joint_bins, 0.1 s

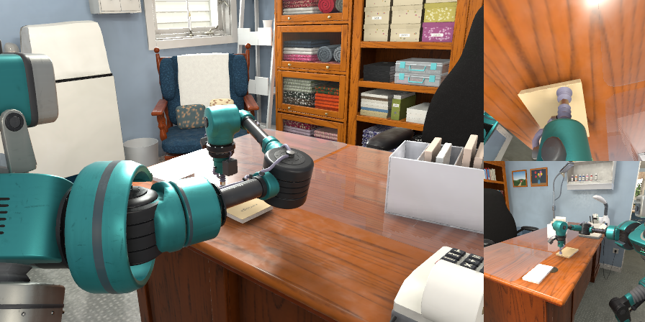R joints 124 57 -73 81 -94 102 -21, 520 -289 18, 0 0 -100, 71 -71 0, 0. Torso joints 207. Camera -430 -375 427, 94 4 -33, 3 -100 -4

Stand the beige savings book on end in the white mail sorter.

131 127 129 127 129 132 128 0 128
